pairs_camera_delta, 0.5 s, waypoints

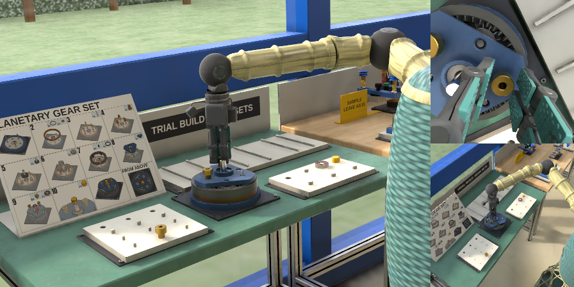R 14 30 1691, 5 96 28, 17 -28 94, 31. Camera 615, -6 -96 -28

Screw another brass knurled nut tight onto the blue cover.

position x=+0 y=+1 z=+0 rotation rx=+0.2 ry=+3.4 rz=+1.0 grip=-18
